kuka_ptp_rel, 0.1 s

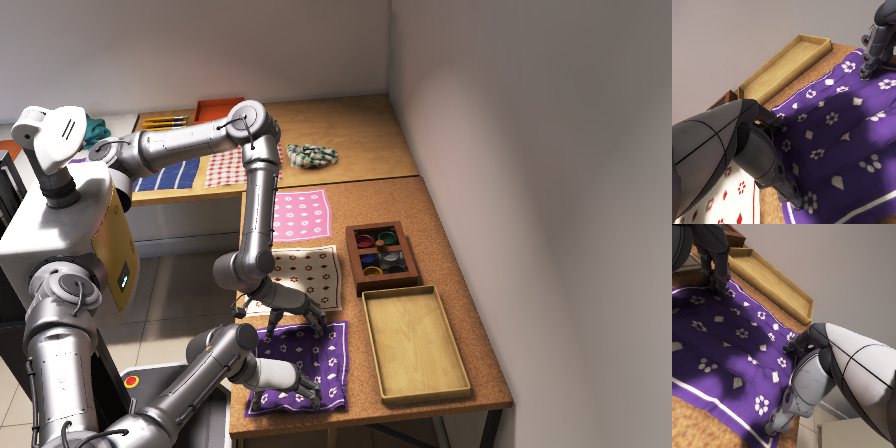R joints 53 89 -60 136 -133 63 -105, 475 -306 796, 5 0 -100, 100 -2 5, 104, tips 8 -13 132, 25 112 135, 7 112 135, -12 114 132. L joints 110 16 -100 101 -115 71 -65, 503 -126 795, 2 1 -100, -100 3 -2, 104, tips 9 10 133, 25 -113 135, 7 -114 135, -11 -113 132. Torso joints 573. Base. Camera 543 -986 1805, 6 78 -63, 99 -11 -4

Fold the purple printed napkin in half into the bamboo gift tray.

R: PTP_REL {A1 0.16, A2 0.15, A3 0.12, A4 0.10, A5 0.31, A6 0.07, A7 -0.09}
R: GRIP(103.4)
R: SET_thumb({thumb_x 0.5, thumb_y 1.5, thumb_z 0.8})
L: PTP_REL {A1 0.12, A2 0.11, A3 0.10, A4 0.05, A5 0.14, A6 0.03, A7 -0.10}
L: GRIP(101.8)
L: SET_thumb({thumb_x 0.1, thumb_y -1.0, thumb_z -0.1})
